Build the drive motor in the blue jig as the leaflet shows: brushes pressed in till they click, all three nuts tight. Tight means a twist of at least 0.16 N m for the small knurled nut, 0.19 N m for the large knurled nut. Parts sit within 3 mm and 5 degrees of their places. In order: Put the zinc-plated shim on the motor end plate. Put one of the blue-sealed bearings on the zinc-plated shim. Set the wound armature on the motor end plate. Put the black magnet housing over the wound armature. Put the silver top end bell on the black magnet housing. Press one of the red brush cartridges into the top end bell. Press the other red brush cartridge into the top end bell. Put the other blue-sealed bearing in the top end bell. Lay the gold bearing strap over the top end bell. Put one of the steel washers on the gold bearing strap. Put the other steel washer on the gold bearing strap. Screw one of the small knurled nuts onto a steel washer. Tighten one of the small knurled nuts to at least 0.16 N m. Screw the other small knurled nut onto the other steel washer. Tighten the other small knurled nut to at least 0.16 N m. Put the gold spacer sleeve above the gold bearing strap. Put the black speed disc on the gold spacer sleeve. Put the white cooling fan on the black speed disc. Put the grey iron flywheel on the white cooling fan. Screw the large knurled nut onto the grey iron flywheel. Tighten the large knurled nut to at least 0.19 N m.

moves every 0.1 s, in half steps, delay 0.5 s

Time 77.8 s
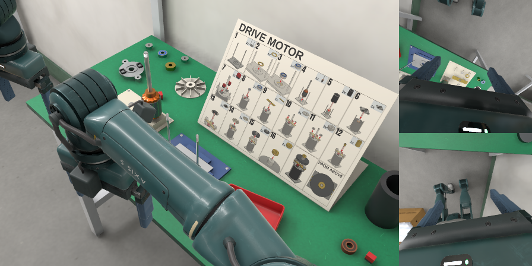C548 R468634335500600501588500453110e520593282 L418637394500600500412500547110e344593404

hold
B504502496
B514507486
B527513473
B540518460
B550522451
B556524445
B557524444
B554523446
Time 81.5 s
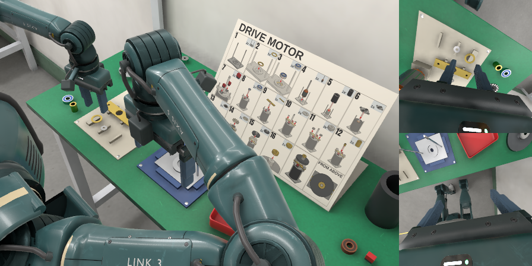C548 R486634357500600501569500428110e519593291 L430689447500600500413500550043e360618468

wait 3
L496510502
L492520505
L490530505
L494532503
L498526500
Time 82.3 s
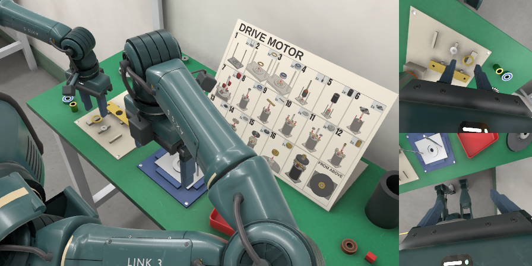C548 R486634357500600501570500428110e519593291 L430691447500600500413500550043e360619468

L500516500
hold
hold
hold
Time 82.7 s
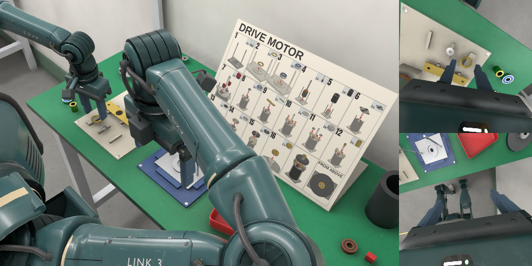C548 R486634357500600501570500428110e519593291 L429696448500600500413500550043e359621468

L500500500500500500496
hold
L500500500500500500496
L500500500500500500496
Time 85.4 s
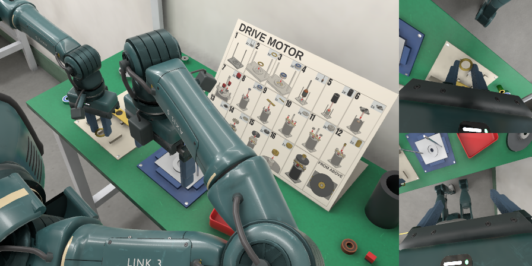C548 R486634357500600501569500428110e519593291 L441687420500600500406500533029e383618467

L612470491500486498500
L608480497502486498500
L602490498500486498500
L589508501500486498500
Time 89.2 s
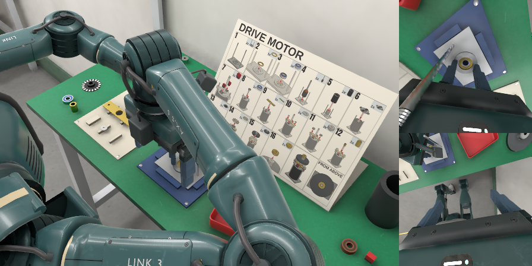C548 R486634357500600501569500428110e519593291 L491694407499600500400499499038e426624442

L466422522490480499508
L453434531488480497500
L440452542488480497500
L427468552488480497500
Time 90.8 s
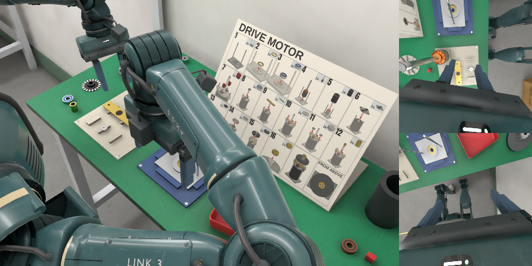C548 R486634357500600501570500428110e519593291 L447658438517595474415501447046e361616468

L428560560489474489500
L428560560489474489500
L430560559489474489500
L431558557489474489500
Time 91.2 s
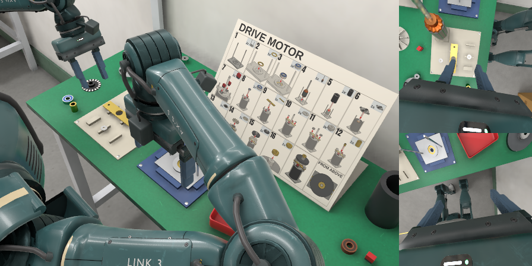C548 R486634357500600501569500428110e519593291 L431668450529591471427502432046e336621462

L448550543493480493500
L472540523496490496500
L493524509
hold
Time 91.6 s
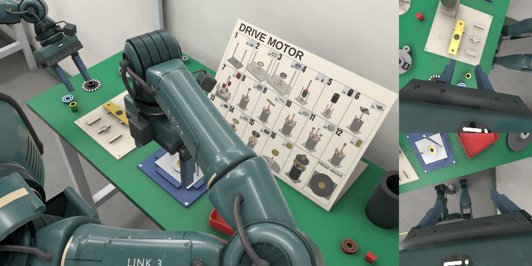C548 R486634357500600501569500428110e519593291 L415681463543585470441502419046e320621452

L500502500
hold
hold
hold
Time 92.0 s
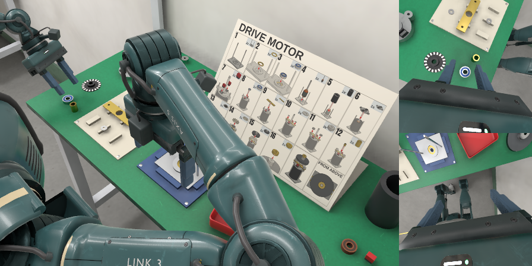C548 R486634357500600501569500428110e519593291 L406690470550582471450500413046e317621450

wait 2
L496510496
L491520495
L489530495500498500500
L494532497
L498526498
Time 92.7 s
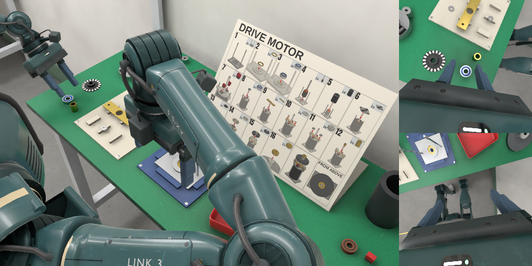C548 R486634357500600501570500428110e519593291 L406691470550582471450500413046e317621450

L500518500
hold
hold
hold
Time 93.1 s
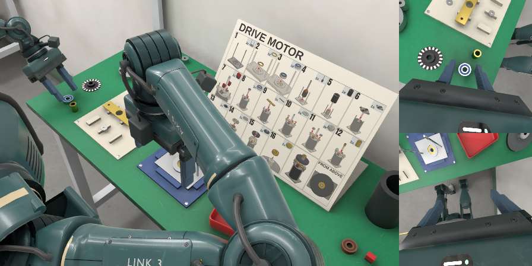C548 R486634357500600501570500428110e519593291 L404696469550582472451500413046e317621450

L500500500500500500496
hold
hold
hold
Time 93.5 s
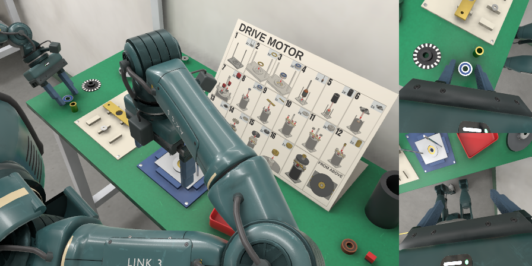C548 R486634357500600501569500428110e519593291 L404699469550582472451500413046e318622450

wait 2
L500500500500500500496
hold
L500500500500500500496
hold
L500500500500500500496
hold
L500500500500500500496
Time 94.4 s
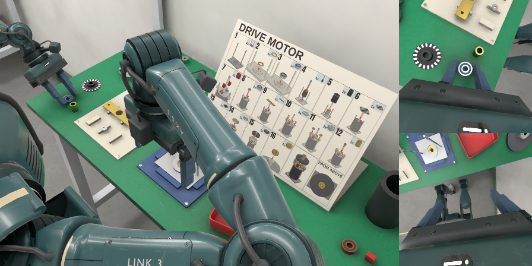C548 R486634357500600501569500428110e519593291 L404699469550582472451500413038e318622450

hold
hold
L500500500500500500496
hold
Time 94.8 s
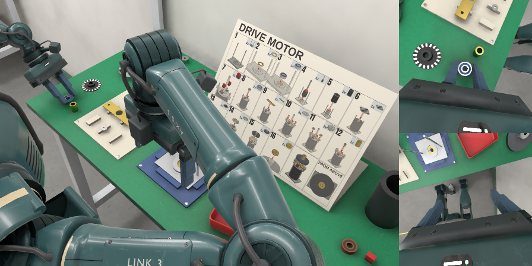C548 R486634357500600501569500428110e519593291 L404699469550582472451500413031e318622450

hold
L500488500
L502474498
L511456491500492500500
L526446481500482500500
L549452467500472500500
L566466455500468500500
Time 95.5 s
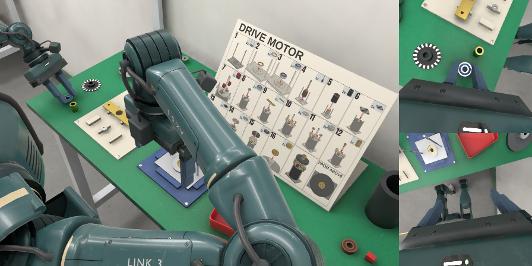C548 R486634357500600501569500428110e519593291 L404698469550582472451500413029e317621450

L581480444498466500500
L588486439498466498500
L592490434498464498500e559518544
L592494432500464500500
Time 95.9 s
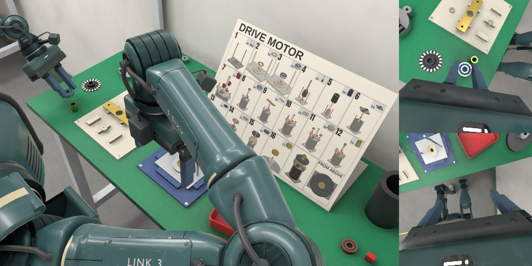C548 R486634357500600501569500428110e519593291 L409689465552582478461500408029e315620448

L592496432500464500500
L590500433498462500500
L587502431500462500500
L585502427500464500500e650550529
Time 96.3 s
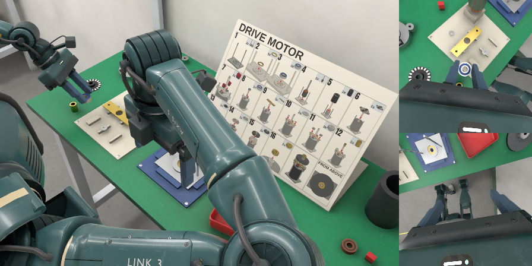C548 R486634357500600501570500428110e519593291 L428685453557582491485500401029e323623454

L581504423500464498500e658548512
L578508420500464500500
L576510418500466500500
L576510416500466500500
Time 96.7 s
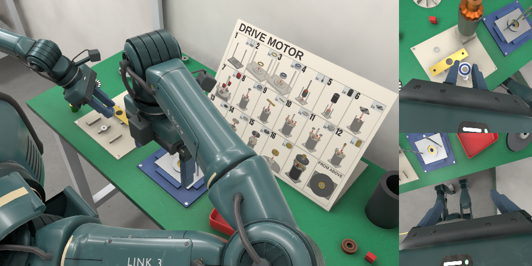C548 R486634357500600501569500428110e519593291 L447685438556582507511500401029e347631465

L574510420500466498500e650538437
L575510426500466500500e637524428
L575508442500468500500e618500430
L572510457500468500500e602476435
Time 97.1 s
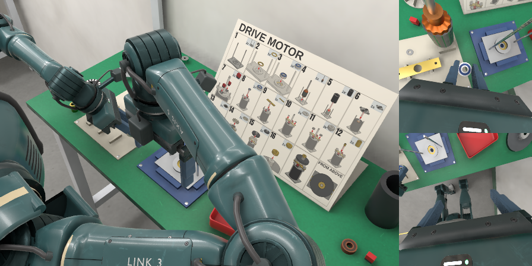C548 R486634357500600501569500428110e519593291 L464686422553582521535501406029e381641464

L569510489500470498500e574466454
L564508516500474498500
L542512522498484500500
L517516510
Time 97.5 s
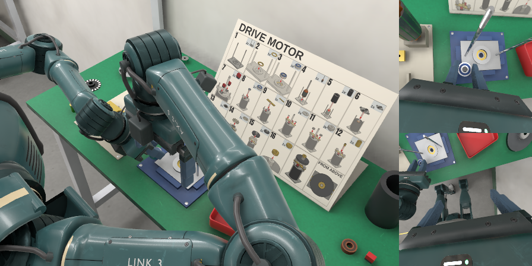C548 R486634357500600501569500428110e519593291 L480689407547582533557501418029e410647450

L502512504
hold
hold
hold
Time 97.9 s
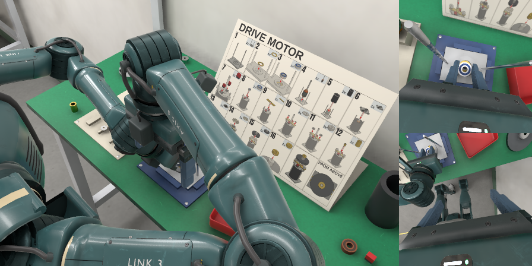C548 R486634357500600501569500428110e519593291 L492691407540582541571501430029e421643442

hold
hold
hold
L502500498502498500490
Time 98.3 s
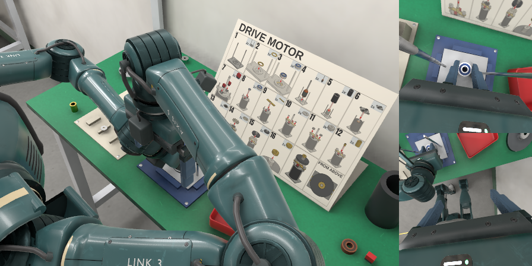C548 R486634357500600501570500428110e519593291 L492692408540582541571500430029e421643442

L502502498
L500506498
L500508500
hold
L502502500
L500502500
hold
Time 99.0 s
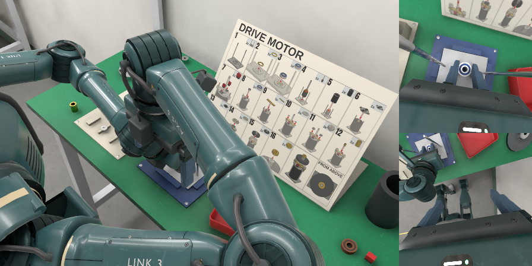C548 R486634357500600501569500428110e519593291 L492693407540582542572501431028e421644441

L498502500
hold
L498502498
L500502498
L502504500
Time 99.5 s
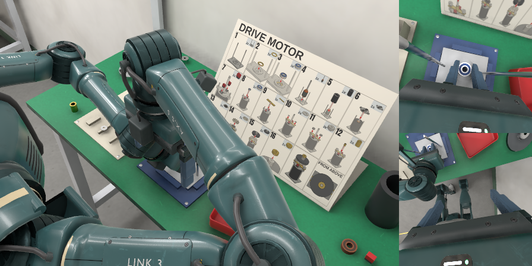C548 R486634357500600501569500428110e519593291 L493694407540581542572501431028e421644441

L500506500
L500508500
L500500500
hold
L502500500
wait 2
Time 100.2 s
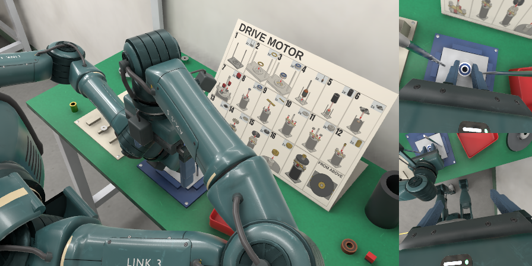C548 R486634357500600501569500428110e519593291 L492694407540581542572500431028e421644441

hold
hold
L502502498
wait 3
L500502500
L498502502500498500500
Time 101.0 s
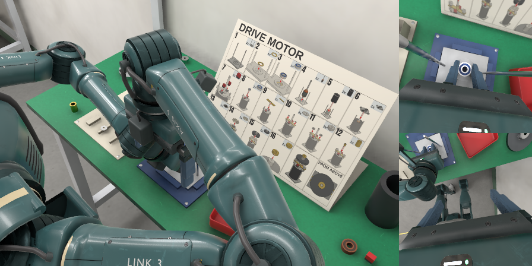C548 R486634357500600501569500428110e519593291 L492694407540582542572501431028e421644441

hold
L498502500
hold
L500504498
L502504500
hold
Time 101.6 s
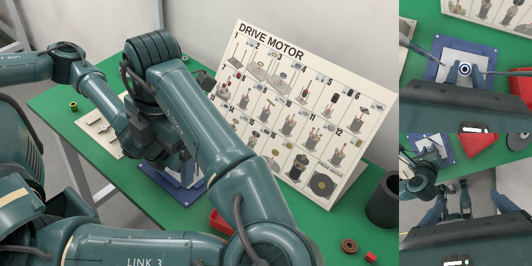C548 R486634357500600501569500428110e519593291 L493694407540581542573501431028e421644441

hold
L502506500
L500506500
L500506500
hold
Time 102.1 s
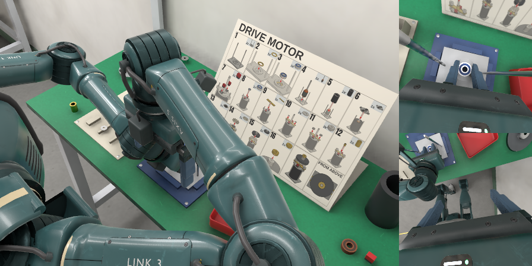C548 R486634357500600501570500428110e519593291 L492694407539581543573501431028e422644441

hold
hold
hold
hold
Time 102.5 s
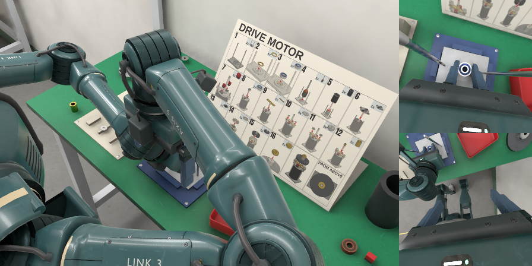C548 R486634357500600501569500428110e519593291 L492694407539581543573501431028e422644441

L500506500502502502500
L500506502
L500506502502502500500
L498506500
hold
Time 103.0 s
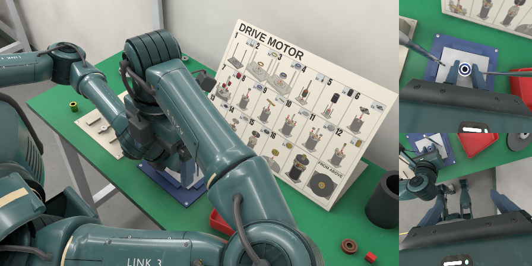C548 R486634357500600501569500428110e519593291 L492694407539581543573501431028e422644441

L498506498
L500506498
hold
L500506500
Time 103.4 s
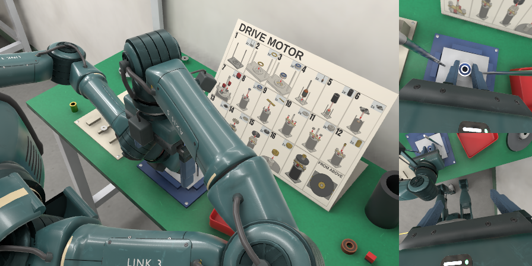C548 R486634357500600501569500428110e519593291 L493694407540581543572501430028e422644441

L500508500
hold
hold
hold
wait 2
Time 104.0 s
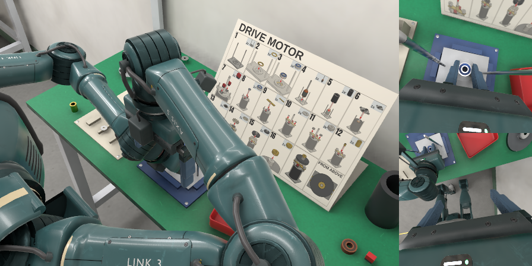C548 R486634357500600501569500428110e519593291 L493694407540581544572502431028e422644440

L500504500
hold
L500502500
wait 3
L500500500502500498500e504492500
L498500500506500495500e506482501
L498498500507500493500e508480501
L500498500507500491500e508482499
